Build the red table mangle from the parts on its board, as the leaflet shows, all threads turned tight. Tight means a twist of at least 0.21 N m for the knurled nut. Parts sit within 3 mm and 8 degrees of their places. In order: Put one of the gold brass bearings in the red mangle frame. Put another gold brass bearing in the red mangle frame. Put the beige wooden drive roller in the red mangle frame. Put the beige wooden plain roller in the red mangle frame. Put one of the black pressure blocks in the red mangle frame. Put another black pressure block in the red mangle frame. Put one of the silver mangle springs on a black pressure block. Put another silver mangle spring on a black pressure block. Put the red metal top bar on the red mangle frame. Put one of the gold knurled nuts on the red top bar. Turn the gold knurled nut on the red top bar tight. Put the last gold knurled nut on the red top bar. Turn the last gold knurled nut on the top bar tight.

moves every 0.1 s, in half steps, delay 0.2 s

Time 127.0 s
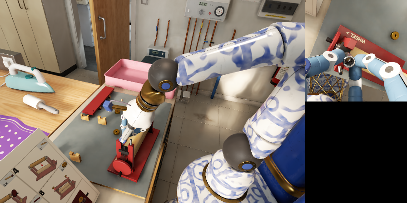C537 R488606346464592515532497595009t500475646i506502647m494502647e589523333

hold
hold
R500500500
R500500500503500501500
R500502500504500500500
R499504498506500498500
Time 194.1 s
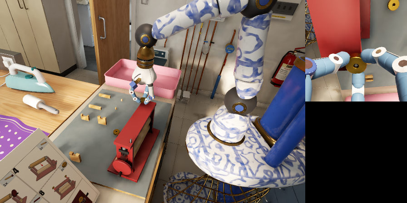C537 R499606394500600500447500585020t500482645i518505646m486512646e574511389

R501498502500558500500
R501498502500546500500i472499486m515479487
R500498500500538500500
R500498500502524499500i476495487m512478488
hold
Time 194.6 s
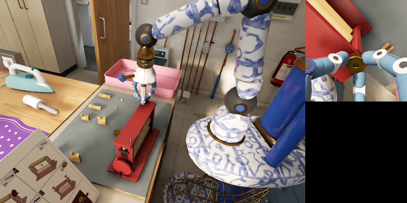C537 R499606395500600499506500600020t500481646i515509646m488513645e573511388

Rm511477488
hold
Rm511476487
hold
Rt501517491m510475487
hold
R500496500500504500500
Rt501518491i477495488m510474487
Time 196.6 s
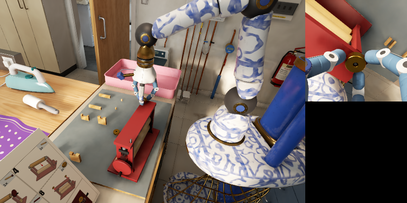C537 R499606395501600500517500599033t500474646i520512646m481514646e573511388

hold
hold
hold
R500478500
R500458500500498500500
R495454498501488502500
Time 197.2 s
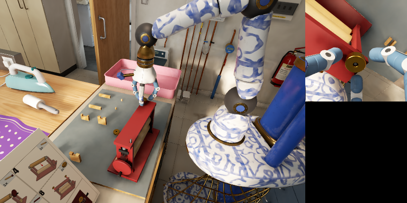C537 R499605395501600500517500599042t500471646i525514646m476515646e573511388

R489464498500474500500
R479480495500450500500
R470498494500430500500e474508516
R466510494500418500500
R464514494499412498500
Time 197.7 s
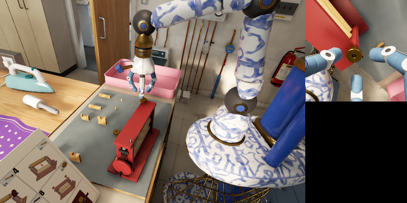C537 R496596394500600500489500599042t500471646i525514646m476515646e575510388

R463516492499410498500
R465518492498410501500
R467520493498410501500
R468522495500410500500
R470524494500412500500
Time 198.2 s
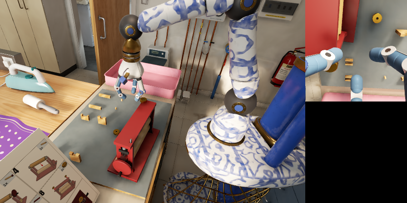C537 R486601392500600500419500559042t500471646i525514646m476515646e565514393

R472524493498412501500
R474526495498410501500e472516528
R477530496500410500500e473518529
R480532497500410500500
R482534496500410500500
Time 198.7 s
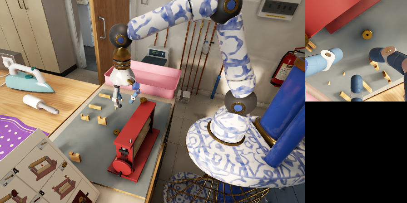C537 R478608390500600500402500479042t500471646i525514646m476515646e556518398

R483534496500410500500
R483536496498412501500
R484538497498416501500
R487540499500420500500
R489544498500432500500e474528529
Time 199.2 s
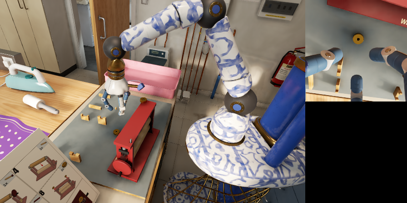C537 R473617389500600500450500413042t500471646i525514646m476515646e548524405

R490548497500444500500
R495544498500464500500
R499536498500482500500
R500520500
hold
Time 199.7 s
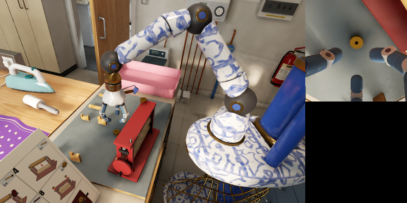C537 R471629388500600500499500400042t500471646i525514646m476515646e541531411

hold
hold
R500512500500494500500
R499526498500488500500
R499542498500482500500
R499552498500478500500
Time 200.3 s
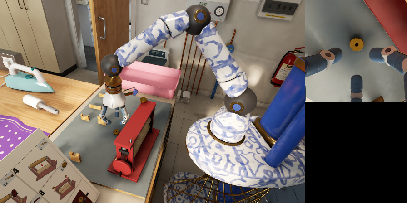C537 R471632389500600500502500400042t500471646i525514646m476515646e540532412

R499552498501482502500
R500548500501490502500
R500538500500496500500
R500528500498498501500
R502514499
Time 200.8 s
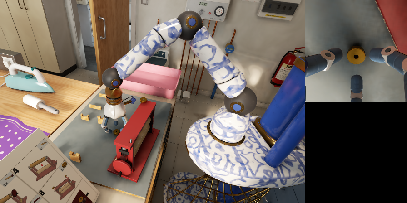C537 R471645388500600500517500401042t500471646i525514646m476515646e534538414

R502504499500500500500
R500500500
hold
hold
hold
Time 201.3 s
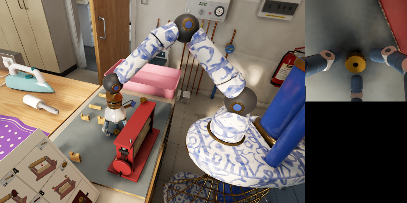C537 R471649388500600500518500402042t500471646i525514646m476515646e533540414

Rt500504500i496498500m503497500
hold
Rt500504500
Rt500504500i496498500m503498500
Rt500504500i496498500m503498500
Rt500504500m503498500
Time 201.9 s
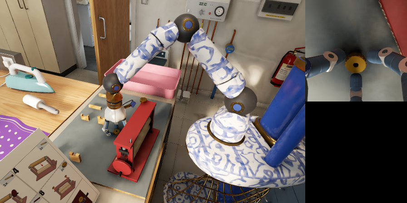C537 R471649388500600500518500402034t500475646i521512646m478512646e533540414

Rt500504500i496498500m503498500
Rt500504500i496498500m503498500
Rt500499500i496498500m503498500
Rt500501500i500499500m500501500
Rt500506498i494496497m506497498
Rt500512495i488493493m512494494
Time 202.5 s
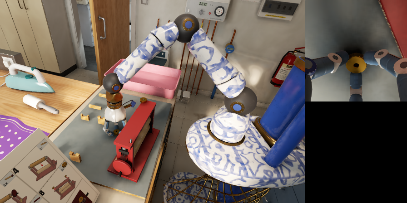C537 R471649388500600500518500402024t500480647i517510647m482510646e533540414

Rt500514493i484491490m516491491
Rt500510495i486492493m513492493
R500488500t500507497i490494495m510493495
R500466500500498500500i490495495
R502442495500488500500
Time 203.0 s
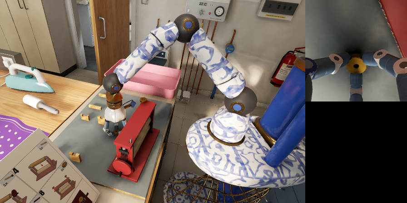C537 R471649388500600500518500402021t500482646i516509646m483510646e533540414

R506424487500470500500
R509412479500454500500t500509496i489495495m511493494e534472504
R512406474500440500500t500510496i487494494m513492494
R515406471499432498500t500511495i486493493m515492492
R515406467499428498500t500512494i485492492m515491491
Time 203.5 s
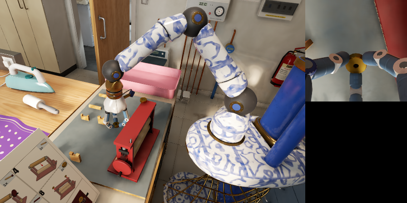C537 R472632385499600500538500407022t500482646i516509646m483509646e540534414

R518412457499426498500
R525420446501422497500
R529438434499420498500
R534462421499422498500
R540478412499426498500e489502489
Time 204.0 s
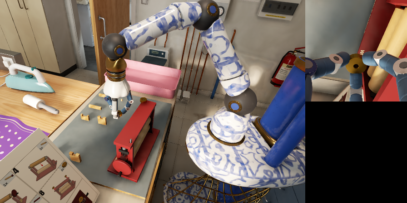C537 R477608375500600500588500452021t500482646i515509646m483510646e547527412

R540484408500428500500e484506487
R538480413499432498500
R535476423499438498500
R528476438499450498500
R521480458499466498500
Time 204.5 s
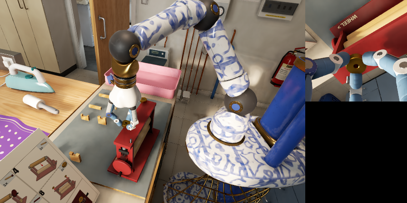C537 R487600352500600500598500520021t500482646i515509646m483510646e545527408

R512486474498480501500
R503492490498492501500
Rt500511495i484493492
R500500500
hold
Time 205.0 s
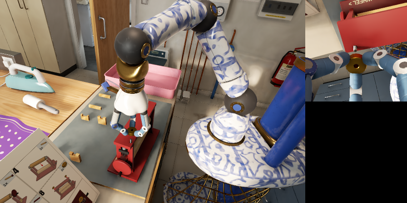C537 R492596341500600500588500547021t500482646i515509646m483510646e542528405

R498510501
R494526502
R493534503
R496530501
R500520500
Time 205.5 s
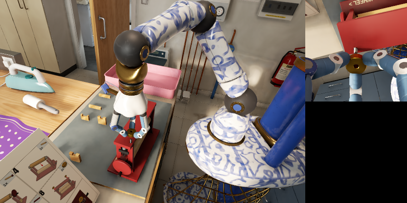C537 R491598341500600500588500547021t500482646i515509646m483509646e541529405

hold
R500506500
hold
hold
R498504501
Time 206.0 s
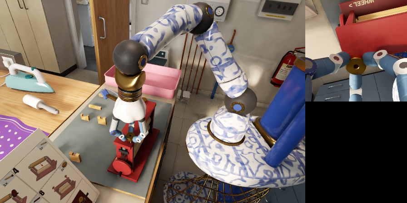C537 R491603341500600500588500547021t500482646i515509646m483509645e540530405

R496504500
R497506499
R499506498
R501504497
R503504497
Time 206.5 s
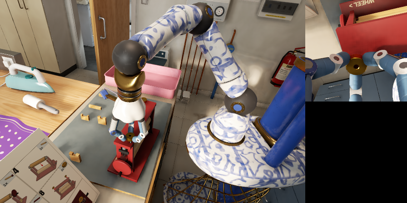C537 R491603341500600500588500547021t500482646i515509646m483510645e540530405

R504504499
R504504500
Rt500509496i487495494m513493494
R501500504t500507497i490496495m511494495
R500500504
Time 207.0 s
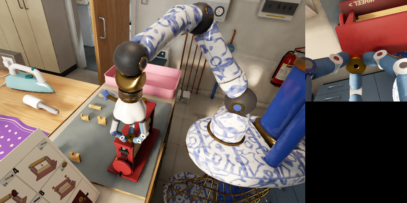C537 R491603341500600500588500547021t500482646i515509646m483509645e540530405

R497498503
R497498503
R497500503t500508497i489495495m513493495
R496500501t500509496i488494494m514493493
Rt500511495i486493493m516492492
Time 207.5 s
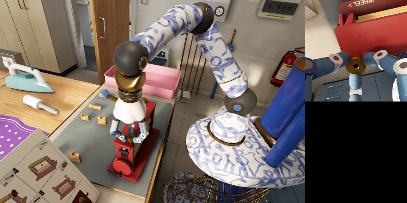C537 R491603342500600500588500547022t500482646i515510646m482510645e540530406

R496500500i486492493m518491491
hold
R498500501m517491492
R500500500
hold
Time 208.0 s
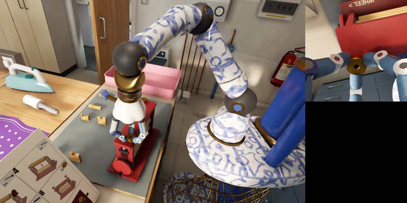C537 R491603341500600500588500547021t500483646i515510646m482510646e540530405

R500498500
Rt499506497i490495495m512493494
hold
Rt499506497m513493494
R502500499t499507497
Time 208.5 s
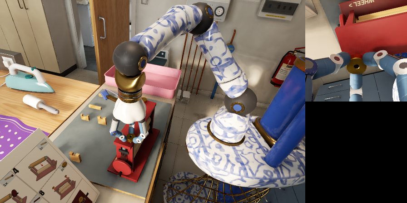C537 R491603341500600500588500547021t500483646i515510646m482510646e540530405

hold
R502500499
hold
hold
hold
hold
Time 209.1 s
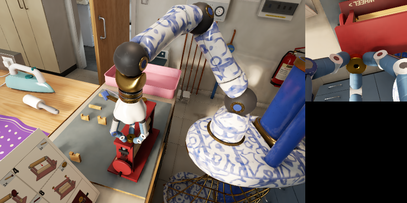C537 R491603341500600500588500547022t500482646i515510646m482510646e540530405

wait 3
R502508499t499508497i489495495m514493493
R502514499500506500500i488494494m515492492
R502510499500544500500t499508496
R502504499500588500500t499510496i485494493m515491492
R502504499500608500500t499512495i483494492m517490491
R502502499500610500500t499513494i481493490m518489490
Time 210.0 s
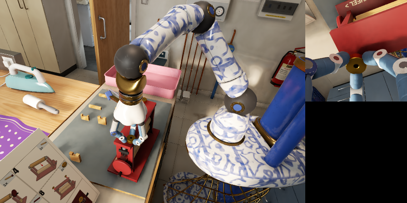C537 R491605341500600500596500526021t500482646i516508646m484510645e541529404

R502502499501612502500t499513494e524478472
R502502499501612502500t499513494i481494490
R500502500500612500500t499513494
R499502498500610500500
R499502498500612500500
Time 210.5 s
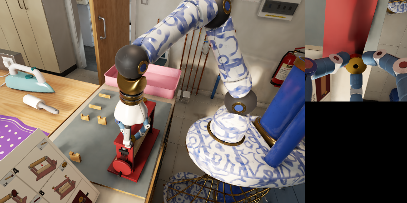C537 R492605341500600500573500431021t500482646i516508646m484510645e548522396

R499502498499612503500
R499502498501612502500
R500502500500612500500
R498502501500610500500
R498502501501610502500
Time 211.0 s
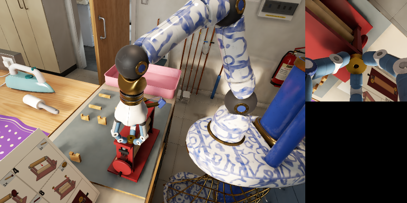C537 R492605341500600500478500402021t500482646i515509646m483510645e553518389

R498502501501612502500
R498502501501612502500
R498502501501612502500
R499502503499612503500t499513494i481494491m518488489e504498492
R499502503498612501500
